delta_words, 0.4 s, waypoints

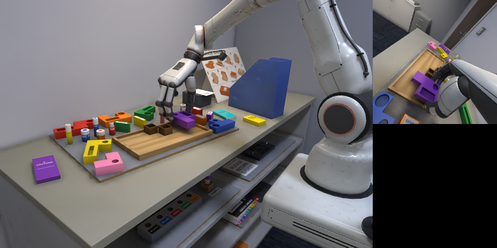R -18 339 978, 2 100 -2, -75 0 -66, 65, tips 22 23 176, 34 109 178, 9 109 178, -14 61 79, -31 60 72. Base. Camera 1158, 1 36 93, 100 -3 0

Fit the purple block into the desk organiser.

R down 2 near 1 tipaway 0 close 15t502527495i499486498m500486497r500500500l501499501 B500500500
